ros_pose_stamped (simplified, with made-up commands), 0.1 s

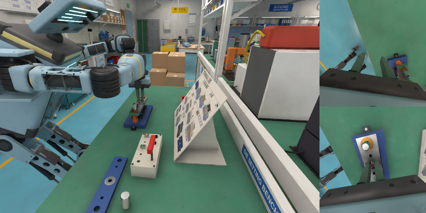R 520 -44 96, 1 1 -100, 97 -26 0, 13. L 463 182 166, 0 -1 -100, 71 -71 1, 45. Base. Camera 506 -919 449, 13 90 -42, 99 -14 0
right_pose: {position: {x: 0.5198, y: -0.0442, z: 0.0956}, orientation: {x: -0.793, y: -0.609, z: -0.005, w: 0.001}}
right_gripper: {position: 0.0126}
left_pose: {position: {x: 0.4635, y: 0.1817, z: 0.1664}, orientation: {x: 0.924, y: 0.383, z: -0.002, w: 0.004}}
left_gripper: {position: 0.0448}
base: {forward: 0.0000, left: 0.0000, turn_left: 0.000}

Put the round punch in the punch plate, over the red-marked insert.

right_pose: {position: {x: 0.5198, y: -0.0442, z: 0.0946}, orientation: {x: -0.793, y: -0.609, z: -0.005, w: 0.001}}
right_gripper: {position: 0.0226}
